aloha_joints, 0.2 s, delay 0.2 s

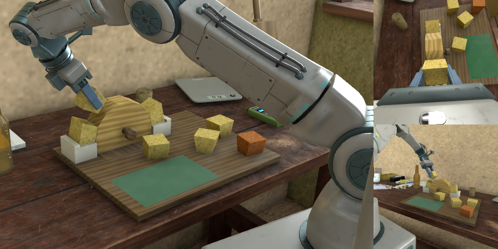R joints -39 57 -23 57 -14 78 110, 673 196 154, 9 -55 -83, -99 -15 -1, 51. Torso joints 463. Camera -338 581 569, 77 -50 -40, -52 -85 5
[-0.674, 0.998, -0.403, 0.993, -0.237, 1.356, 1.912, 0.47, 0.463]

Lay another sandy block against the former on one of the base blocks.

[-0.691, 1.026, -0.407, 0.962, -0.248, 1.378, 1.921, 0.39, 0.463]
